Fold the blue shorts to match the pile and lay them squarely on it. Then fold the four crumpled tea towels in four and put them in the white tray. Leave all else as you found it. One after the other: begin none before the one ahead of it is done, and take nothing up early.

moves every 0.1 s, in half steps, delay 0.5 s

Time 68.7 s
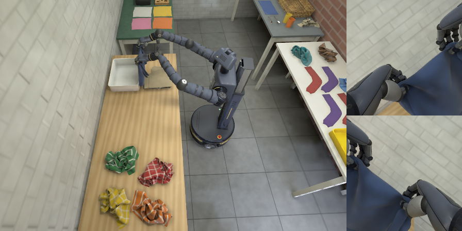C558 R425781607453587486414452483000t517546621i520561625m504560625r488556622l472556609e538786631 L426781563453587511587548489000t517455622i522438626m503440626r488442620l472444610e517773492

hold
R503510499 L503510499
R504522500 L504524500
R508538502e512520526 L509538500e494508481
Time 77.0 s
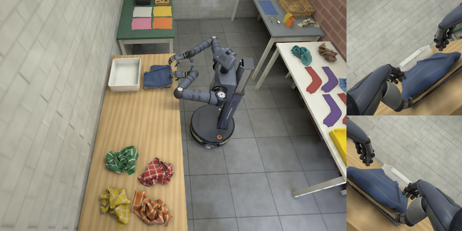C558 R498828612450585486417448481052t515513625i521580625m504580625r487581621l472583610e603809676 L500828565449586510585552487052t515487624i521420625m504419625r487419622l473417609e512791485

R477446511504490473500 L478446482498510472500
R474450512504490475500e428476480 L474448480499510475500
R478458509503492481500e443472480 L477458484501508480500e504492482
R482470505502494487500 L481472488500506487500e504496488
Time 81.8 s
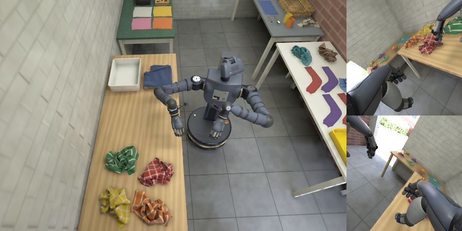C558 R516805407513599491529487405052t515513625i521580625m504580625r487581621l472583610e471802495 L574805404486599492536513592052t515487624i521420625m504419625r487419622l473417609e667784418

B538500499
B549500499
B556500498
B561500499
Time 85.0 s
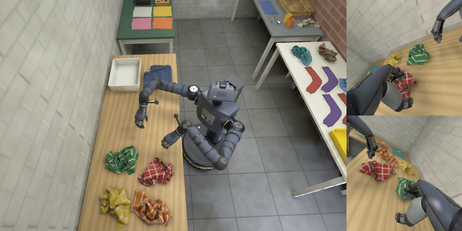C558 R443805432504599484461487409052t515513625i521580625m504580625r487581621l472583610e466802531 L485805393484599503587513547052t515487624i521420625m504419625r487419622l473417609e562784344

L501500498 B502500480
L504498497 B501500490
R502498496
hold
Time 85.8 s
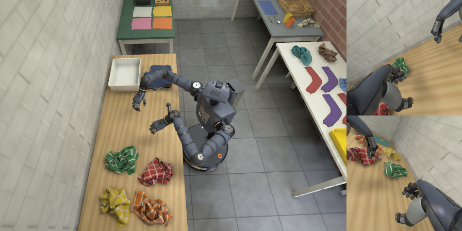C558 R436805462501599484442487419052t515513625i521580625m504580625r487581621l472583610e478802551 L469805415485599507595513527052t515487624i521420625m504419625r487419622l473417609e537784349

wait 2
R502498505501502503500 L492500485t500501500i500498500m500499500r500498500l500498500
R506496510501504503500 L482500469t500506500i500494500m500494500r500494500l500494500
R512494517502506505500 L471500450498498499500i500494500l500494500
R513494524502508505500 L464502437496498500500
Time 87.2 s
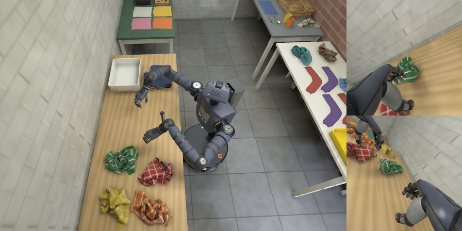C558 R440803470491599487436484425052t515513625i521580625m504580625r487581621l472583610e484801559 L458806394486599503595513528064t515493624i521414625m504414625r487413622l473411609e541788344

R517490542503512508500 L459518435498496499500
R516490544502514510500 L458524437499496497500
R515488546502514510500 L461532440498494499500
R517490546502512510500 L463540444500494500500
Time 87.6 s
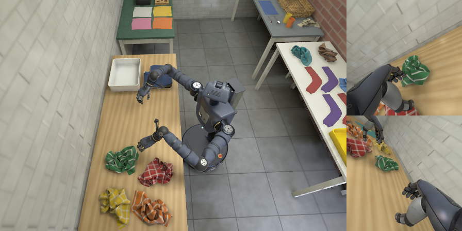C558 R443801480484598490431482430052t515513625i521580625m504580625r487581621l472583610e489800565 L448808377486599501595513529064t515493624i521414625m504414625r487413622l473411609e543790342

R517490546502512510500 L464548446501494498500
R515490546502512510500 L465550449501494498500e488516510
R515490546503512508500 L467554454500494500500
R515492546503512508500 L470554456500496500500
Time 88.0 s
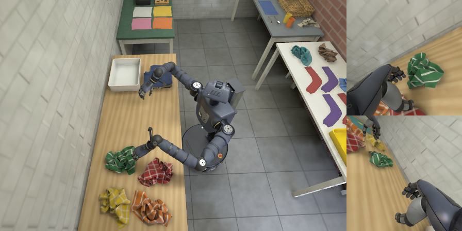C558 R446798489476597493426477437052t515513625i521580625m504580625r487581621l472583610e496800571 L439814364488599499594512533064t515493624i521414625m504414625r487413622l473411609e541793344

R513492538501510507500 L476546463500496500500
R509494527500506504500 L481532475
R504496513 L490518488
hold
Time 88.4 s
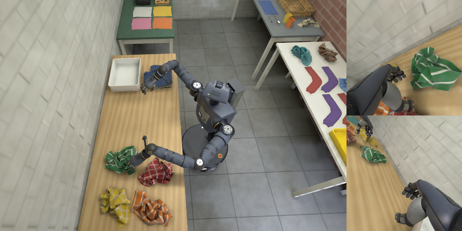C558 R449797498470595496423473443052t515513625i521580625m504580625r487581621l472583610e505800578 L433824354489599500593510536064t515493624i521414625m504414625r487413622l473411609e538797346

hold
hold
hold
hold
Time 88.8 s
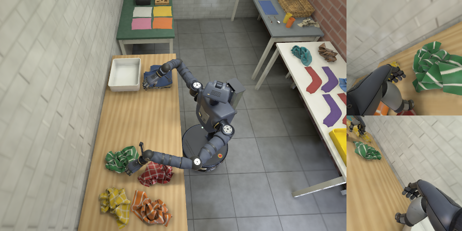C558 R451795504466594498421470447052t515513625i521580625m504580625r487581621l472583610e511801581 L429832348489599500592510538064t515493624i521414625m504414625r487413622l473411609e535801348

L502498496 B500500499
R501500503 L504498496500498500500 B500500497
R502500505502502501500 L505500494 B500500494
R504500511 L508500493 B501500491
R504500513500502500500 L510500489500498500500 B501500488
R504498513 L512500484500496500500 B501500485
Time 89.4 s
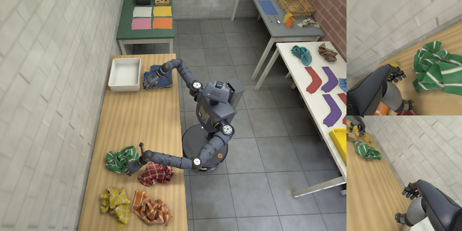C558 R451795504466594498421470447052t515513625i521580625m504580625r487581621l472583610e511801581 L429832348489599500592510538064t515493624i521414625m504414625r487413622l473411609e535801348

R505498512500504500500 L519500480500496500500 B501500483
R505500512 L522498473500496500500 B502500481
R504500509500502500500 L526500466501494498500 B502500479
R503500508 L530500461501492498500 B501500478
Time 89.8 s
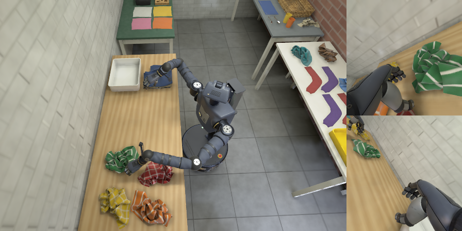C558 R452795508466594500419470449052t515513625i521580625m504580625r487581621l472583610e516801583 L428831350489599500592510537064t515493624i521414625m504414625r487413622l473411609e534801347

R502500505500502500500 L533500461500492500500e533498470 B501500478
R503500504 L535498457500492500500e536498469 B502500477
R501498503 L534500454500492500500e533500470 B502500477
L534500454500492500500e533502470 B502500477
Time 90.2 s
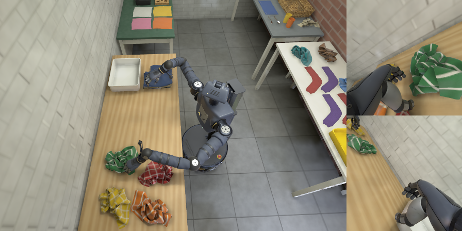C558 R455795518466594502416470455052t515513625i521580625m504580625r487581621l472583610e524801588 L425831353489599500593510535064t515493624i521414625m504414625r487413622l473411609e531802346

L537500453500492500500e536500469 B501500478
R501500498 L536500455500492500500 B501500480
R500500496 L533500456500492500500 B501500482
R496502494500498500500 L530500457501492498500 B501500483
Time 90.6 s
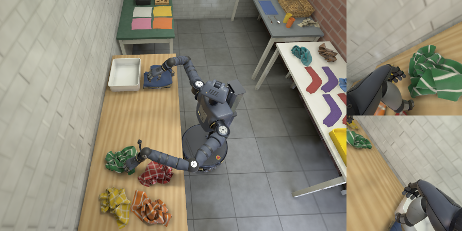C558 R459795527466594505413470462052t515513625i521580625m504580625r487581621l472583610e533801592 L424831355489599500593510535064t515493624i521414625m504414625r487413622l473411609e529802343

R495500493 L529502461501492498500 B501500485
R495500493500498500500 L526500466500494500500 B501500488
R494500490500498500500 L522500469500496500500 B501500492
R493500487500498500500 L518500473500496500500 B501500495
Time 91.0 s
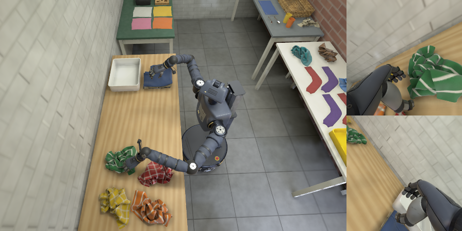C558 R463795535466594507410470467052t515513625i521580625m504580625r487581621l472583610e540801595 L424831355489599500593510534064t515493624i521414625m504414625r487413622l473411609e529802340

R493500487500498500500 L515500479500496500500 B500500497
R495500488500498500500 L512500484
R497500492500498500500 L508498488498498499500
R496500494500498500500 L507498490
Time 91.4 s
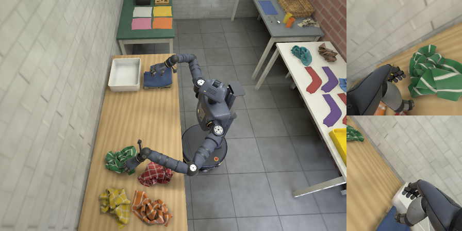C558 R464795538467594508409470470052t515513625i521580625m504580625r487581621l472583610e543801596 L426832353489599500593510535064t515493624i521414625m504414625r487413622l473411609e529803337

hold
R499500497
L500500500
hold
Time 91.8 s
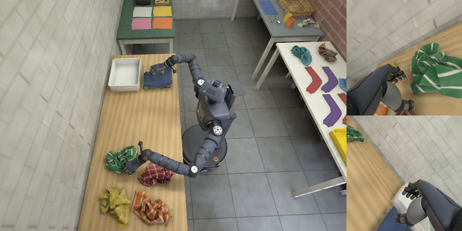C558 R463795537467594507410470469052t515513625i521580625m504580625r487581621l472583610e541801596 L428831350489599500592510537064t515493624i521414625m504414625r487413622l473411609e531803336

hold
L491504496501500498500t500496500i500503500m500502500r500502500l500503500
L482508491t500493500i500505500m500505500r500505500l500505500
L471516486500500496500i500505500l500505500
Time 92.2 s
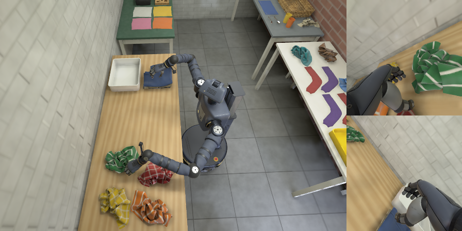C558 R463795536467594507410471468052t515513625i521580625m504580625r487581621l472583610e540801595 L428832349490599499592510537064t515493624i521414625m504414625r487413622l473411609e532803335

L464522482499498493500i500505500m500505500r500505500l500504500
L463528484500498491500t500496500i500502500m500501500
L467532486500500491500t501488499i500506500m500503500
L475538488499500493500t500497500i500502500m500501500
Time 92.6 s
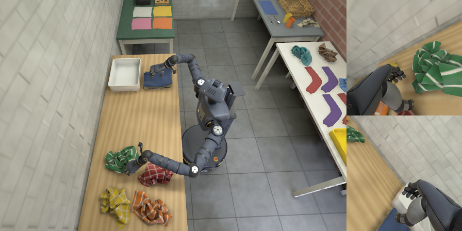C558 R463795536467594507410470468052t515513625i521580625m504580625r487581621l472583610e540801595 L426832348490600500592509537059t515490624i521416625m504415625r487415622l473414609e530803337

L481544493501498494500t500503500i500499500
L490548497i500498500
L496546500
L499538502
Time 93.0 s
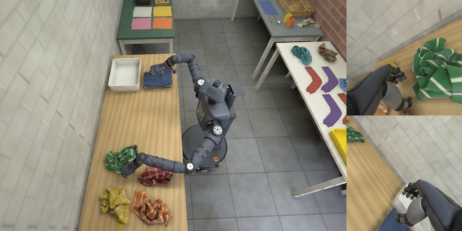C558 R463795536467594507410470468052t515513625i521580625m504580625r487581621l472583610e540801595 L418839344498600500593502537044t515480624i521422625m504420625r487420622l473418609e522804343

L499526502
L499514502
hold
hold
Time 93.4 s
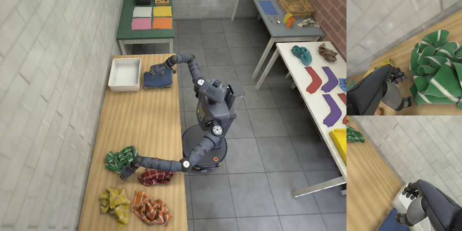C558 R463795536467594507410470468052t515513625i521580625m504580625r487581621l472583610e540801595 L417848344500600501592500538049t515485624i521421625m504420625r487420622l473418609e519808346

hold
hold
L500500500
L500502500
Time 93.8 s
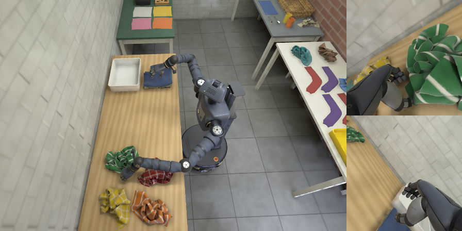C558 R463795536467594507410470468052t515513625i521580625m504580625r487581621l472583610e540801595 L416852344500600500592500538050t515486624i521421625m504420625r487420622l473418609e519810346

L500504500
hold
L500502500
L500504500t500500501
hold
hold
L500506500
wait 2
Lt501501500
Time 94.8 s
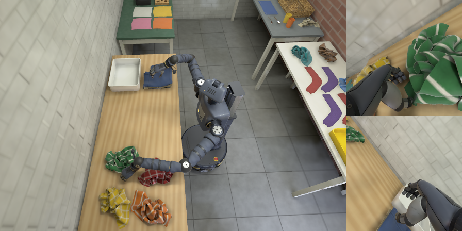C558 R463795536467594507410470468052t515513625i521580625m504580625r487581621l472583610e540801595 L416852344500600500592500538050t515485625i521421625m504420625r487420622l473418609e519810346

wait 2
L502506501t501498500i500501500m500501500r500506500l500506500
L504506500t501490499i500505500m500503500
L504506500t501496500m500505500r500504500l500504500
L504506502t501494500i500503500m500502500r500503500l500503500
L504506502t501486498i500507499m500504499r500504500l500504500
L506506501t500499500i500501500m500501500
L506506501t501491498i500506499m500504499r500504500l500504500
L504506500t500502501i500502501m500502501r500502500l500502500
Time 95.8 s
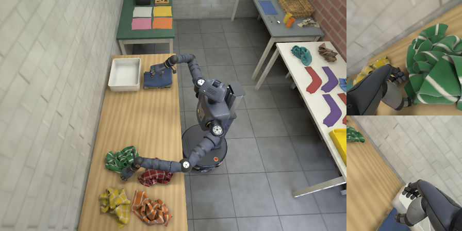C558 R463795536467594507410470468052t515513625i521580625m504580625r487581621l472583610e540801595 L417852344500600500592500538042t515481624i521425625m504423625r487425622l473423609e520810346

L504506500t500500501i500504500m500504500r500503500l500503500
L506506501i500503501m500504501
L506508501t500499501i500505500m500505500r500505500l500504500
L506510501m500505500
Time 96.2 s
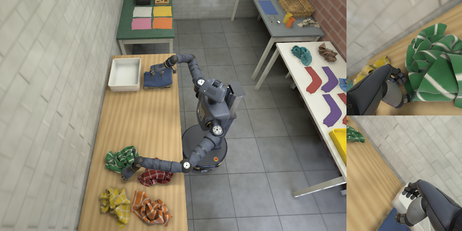C558 R463795536467594507410470468052t515513625i521580625m504580625r487581621l472583610e540801595 L418852345500600500592500538032t515474623i521428625m504426625r487429622l473427609e521810345

L506510501t500499501i500506500m500505500r500505500l500505500
L506510501t500499501i500504500m500505500
L506510501t500498501i500505500m500505500r500504500l500505500
L506510501t500498501m500505500r500503500
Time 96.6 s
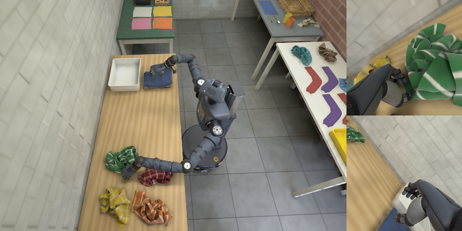C558 R463795536467594507410470468052t515513625i521580625m504580625r487581621l472583610e540801595 L419852345499600500592500538025t515471624i521432626m504430625r487432622l473430609e522810344

L506512501t501489496i500509497m500504498r500506500l500506500
L507512499t503476490i499516494m500507497r500507500l500506500
L507510499t505468483i499520492m500509496l500506500
L504506500t504474486
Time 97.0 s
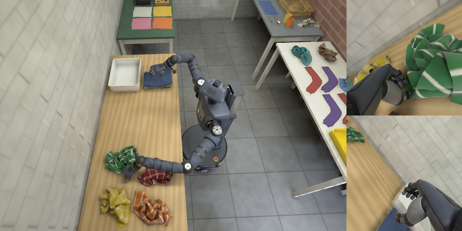C558 R463795536467594507410470468052t515513625i521580625m504580625r487581621l472583610e540801595 L420852346499600500592501538015t515467624i521438626m504436625r487437622l473435609e522810343

L504508500t504477488
L504508502m500503499r500501500l500501500
Lt504479489i498518492m500504499r500502500l500501500
Lt504479488i498519492l500502500
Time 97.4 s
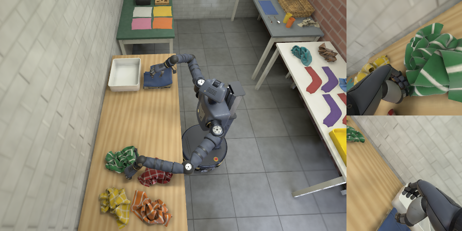C558 R463795536467594507410470468052t515513625i521580625m504580625r487581621l472583610e540801595 L421853346499600500592501538000t515455621i521445624m504445623r487445622l472443609e523811342

Lt505479488m501505498r500502500l500502500
Lt505481490i493514494m501506498r500502500l500502500
Li493511495
Ll500501500
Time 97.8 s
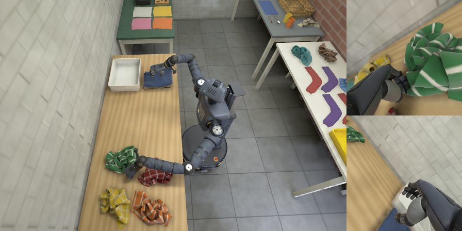C558 R463795536467594507410470468052t515513625i521580625m504580625r487581621l472583610e540801595 L421853346499600500592501538000t515452620i523444625m504447622r487447622l472445609e524811342

Li498516493m501509497r500501500l500501500
Lt508481489i497517492r500501500l500501500
Ll500501500
Lm501510496r500501500l500501500
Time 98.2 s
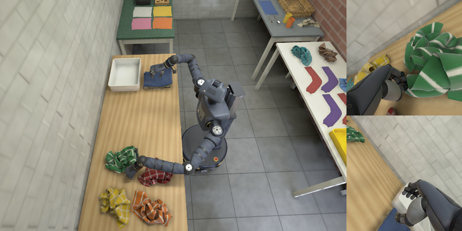C558 R463795536467594507410470468052t515513625i521580625m504580625r487581621l472583610e540801595 L421853347499600500592501538000t511448618i522448624m504444624r487449622l472447609e524811342

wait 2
L500498500
L502484501499500502500
L501462503m500511495
L504446506500502504500
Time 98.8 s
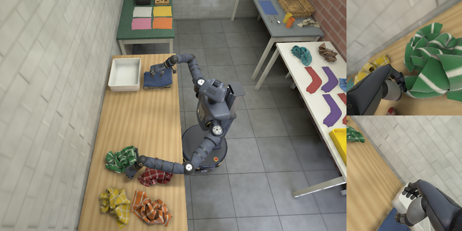C558 R463795536467594507410470468052t515513625i521580625m504580625r487581621l472583610e540801595 L421853346499600500592501538000t511448619i523449624m504444625r487451622l472449609e524811342

L504440509499502506500l500501500
L504442509498504508500r500501500
L504444513499506511500
L505444516499508511500
L508446520499508511500
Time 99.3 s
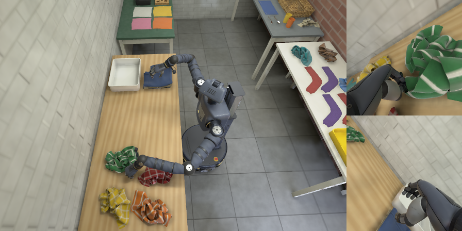C558 R463795536467594507410471468052t515513625i521580625m504580625r487581621l472583610e540801595 L421847347498600500592502538000t511448619i523449624m504443625r487451622l472449609e524808341

L507448521499506511500e513480493
L506458519498506508500
L504470513500504504500
L503486508501502503500
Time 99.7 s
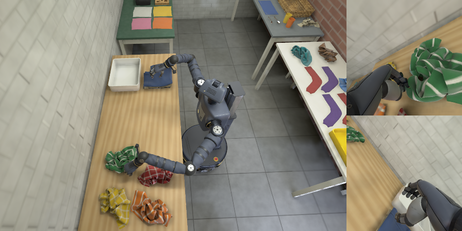C558 R463795536467594507410470468052t515513625i521580625m504580625r487581621l472583610e540801595 L422835349491600499593509535000t511448619i523449624m503443625r487451622l472450609e527805339

hold
hold
hold
hold
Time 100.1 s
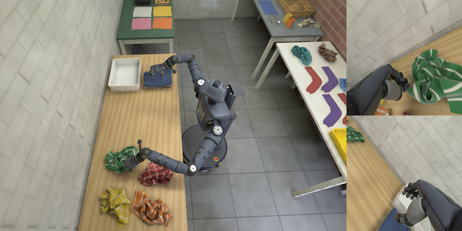C558 R463795536467594507410470468052t515513625i521580625m504580625r487581621l472583610e540801595 L423825353484599499594515530000t511448619i523449624m503443625r487452622l472450609e528802338

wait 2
R500500500495504497500t500495500i500505500m500505500r500505500l500504500 L500490500499502502500
R499500502488508496500m500506500l501503500 L501476503498504504500
R499498502480512495500i500505500l501503500 L502462505498506508500
R500498504476514495500l500502500 L503452508497506510500
R500498504474516494500 L503446508496506512500
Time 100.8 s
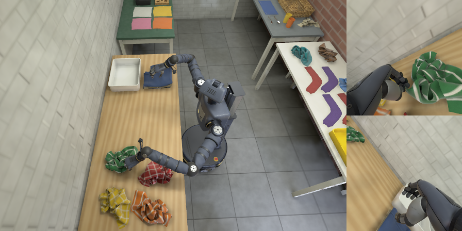C558 R463795536467594507410470468052t515513625i521580625m504580625r487581621l472583610e540801595 L423824354483599499594516530000t511448619i523449624m503443625r487452622l472450609e529802338

R500498504473516491500 L501446512496508512500
R499498502473516491500 L502446514497508510500
R499498502472518493500 L503446517497508510500
R500498504472518493500 L502444519497508510500
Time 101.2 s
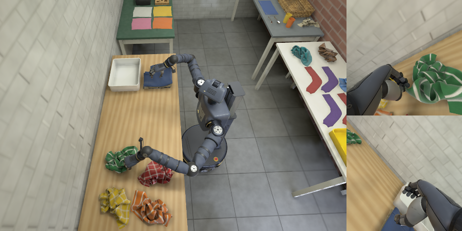C558 R463795536470595497407470479062t515509625i521585625m504586625r487586621l473588610e541801596 L423817355479598498594521526000t511448619i523449624m503443625r487452622l472450609e529801337

R500500504474516494500 L501442521497508510500e501478503
R501500503474516494500 L501440521497506510500
R501500503473516491500 L502442523496506512500
R500500504473516491500 L504440524498508513500
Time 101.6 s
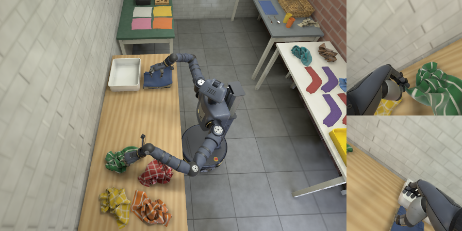C558 R463795536475595482403474497062t515508625i521586625m504586625r487586621l472588610e543801596 L423805358471596497594529520000t511448619i523449624m503443625r487452622l472450609e530798337

R500500504472516493500 L501438525499508511500
R501500503474516494500 L503438526497508510500
R501500503474518494500 L502438528497508510500
R501500503473516491500 L502436528496506512500
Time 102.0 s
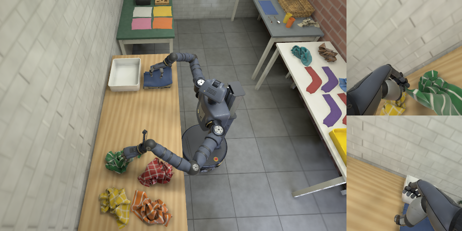C558 R463795536477591466403481514062t515508625i521586625m504586625r487586621l472588610e546801596 L423792363463593497592537514000t511448619i523449624m503443625r487452622l472450609e529793338

R501500503472516493500 L502436528496506512500e494472513
R501500503478512496500 L503430530498508513500e496472512
R504500502480506499500 L505426534497508514500e493472514
R504500502484500501500 L506422537496508516500e495472515
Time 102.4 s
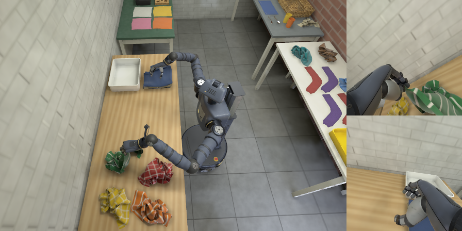C558 R463794536477584451405490529062t515508625i521586625m504586625r487586621l472588610e550801597 L423779368456590498589544508000t511448619i522450624m503443625r487452622l472450609e528789340

R503500504487498504500 L507420539496508516500
R501500503488498505500 L508420542496508516500
R502498501488498505500 L511420546496508516500
R504498502489496504500 L513422546498508517500
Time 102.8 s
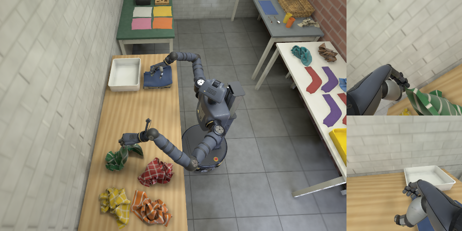C558 R463794536475575439407500538062t515508625i521586625m504586625r487586621l472588610e554800597 L424764375448585498585552502000t511448619i522450624m503443625r487452622l472450609e526783343

R504500502489496504500 L513424546499508515500
R501500503489498504500 L514424547497508514500
R502500501489498504500 L514424549497506514500
R504500502489498504500 L514426552496506516500e496462531
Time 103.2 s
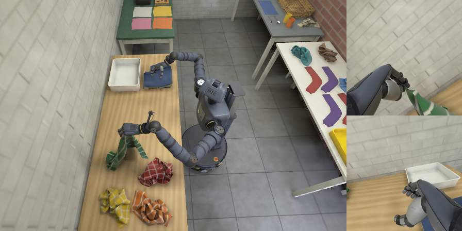C558 R463794536474569433407500536062t515508625i521586625m504586625r487586621l472588610e560801597 L425749383439579499579561496000t510448619i522450624m503443625r487452622l472450609e524777348

R504500502491498504500 L514428554496506516500e497462532
R502500501491496504500 L516430557497508514500e496464534
R502500501489496504500e511512501 L515432559499508515500
R502500501488496505500 L514436561498508517500
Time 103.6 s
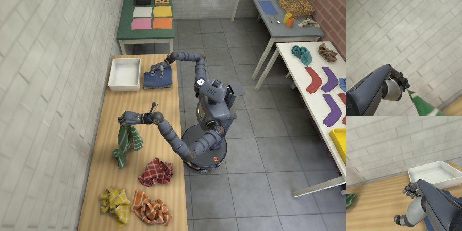C558 R464794536474562426406501534062t515508625i521586625m504586625r487586621l472588610e564801597 L427730394430571502571570490000t510448619i522450624m503443625r487452622l472450609e521770354

R500500500488496505500 L515438563498506517500
R500500500487498503500 L516440566502504514500
R501498503487498503500 L516446571506500514500
R501498503489496504500 L517448573511498514500
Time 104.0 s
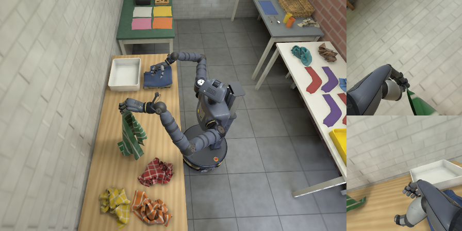C558 R464793536474557422405500532062t515508625i521586625m504586625r487586621l472588610e567803597 L430716405424564504563576486000t510448619i522450624m503443625r487452622l472450609e521762362

R499498502489496504500 L516452575512496513500
R498498499489496504500 L517454578512496513500e505466558
R501498498489496504500 L517456578510496512500
R501498498489496504500 L519458579510496512500
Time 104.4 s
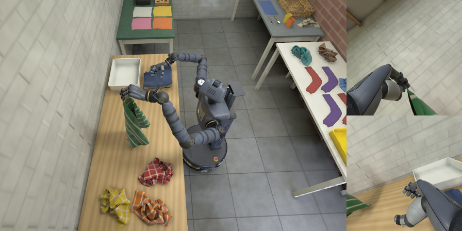C558 R464793536474548416405500530062t515508625i521586625m504586625r487586621l472588610e569804597 L432703419417555507554583484000t510448619i522450624m503443625r487452622l472450609e519756371

R501498498489496504500 L518462580511496510500
R500498500490498502500 L517466582513496511500
R500498500488498501500 L516468584512498513500e516470571
R501496498489496504500 L518470585510498512500e531464571
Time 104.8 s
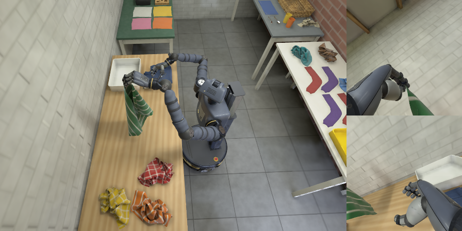C558 R464792536476540412404500527062t515508625i521586625m504586625r487586621l472588610e570806596 L436691438412546509545589493000t510448619i522450624m503443625r487452622l472450609e520749384

R502496496489496504500 L519472583508496511500e540464576
R501496498492498503500 L515480568507496508500e536474567
R498498499495498502500 L512486548505498507500e526486551
R499500497 L505492522504500504500e515494528
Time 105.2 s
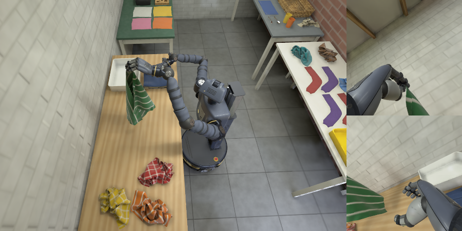C558 R464792536477534409403500525062t515508625i521586625m504586625r487586621l472588610e571807596 L439684453409539511539592500000t510448619i522450624m503443625r487452622l472450609e522744399

hold
hold
hold
hold
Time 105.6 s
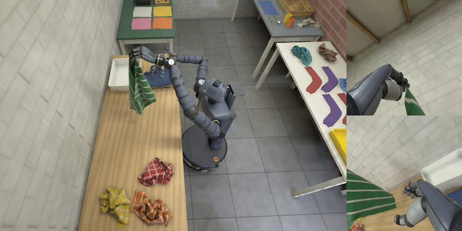C558 R464791536478526406403500522062t515508625i521586625m504586625r487586621l472588610e571809596 L442679471406532510533594507000t510448619i522450624m503443625r487452622l472450609e529738413

hold
hold
L501500498
hold
